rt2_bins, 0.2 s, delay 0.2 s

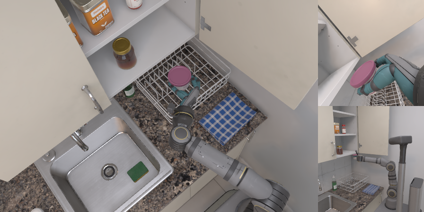R 539 -41 1413, 97 -21 -15, -22 -97 -5, 63, tips 11 0 105, 18 77 108, 4 74 105. Camera 125 277 2341, 38 -20 -91, -63 -77 -9

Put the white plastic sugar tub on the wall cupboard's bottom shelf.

0 159 121 144 129 128 154 103 129 128 128 128 128 127 128 128 128
